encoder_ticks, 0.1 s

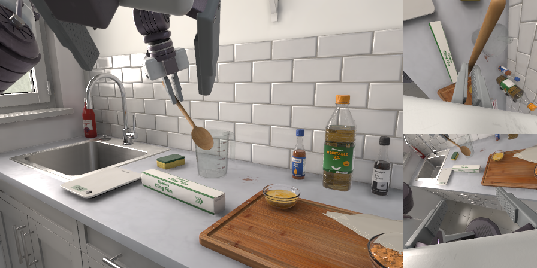R joints 96 24 -52 141 -64 5 -36, 306 99 338, -2 81 -59, 97 -14 -22, 104. L joints 34 127 -38 112 -68 14 -149, 266 631 244, 21 23 -95, 88 38 29, 9. Torso joints 707. Camera 369 -169 331, -5 98 -21, 100 5 -3
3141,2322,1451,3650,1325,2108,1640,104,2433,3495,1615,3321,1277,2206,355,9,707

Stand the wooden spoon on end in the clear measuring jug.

3141,2321,1451,3650,1325,2108,1640,104,2316,3513,1704,3262,1273,2170,300,0,708
